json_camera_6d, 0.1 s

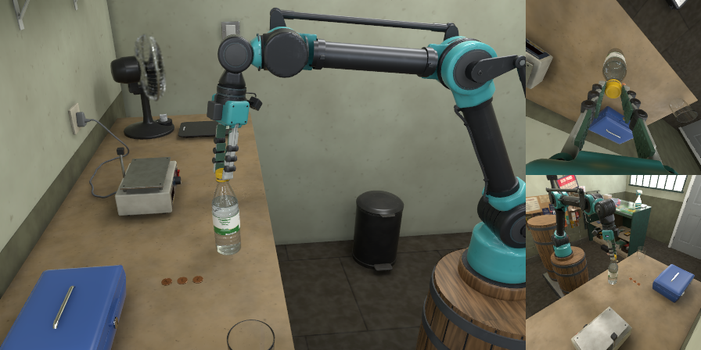R -90 -17 1010, -13 93 35, 56 36 -75, 30. Camera 656, -2 -90 -44
{"arm": {"position": [-0.090, -0.017, 1.010], "rotation": [0.821, -0.100, 0.563, 0.557, 0.363, -0.747], "gripper": 0.030}}

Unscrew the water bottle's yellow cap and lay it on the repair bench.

{"arm": {"position": [-0.092, -0.015, 1.011], "rotation": [0.543, -0.219, 0.811, 0.837, 0.224, -0.500], "gripper": 0.000}}
